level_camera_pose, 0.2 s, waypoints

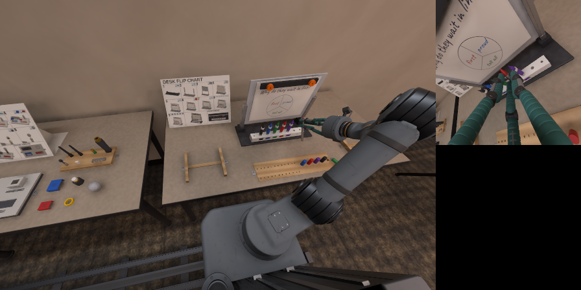R 450 552 570, -32 57 76, 94 10 32, 18. Base. Camera 734, 0 79 61, 100 0 0
R613638392468557576594510532018 B500500500

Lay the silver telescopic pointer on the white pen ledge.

R615639397464542584593509535000
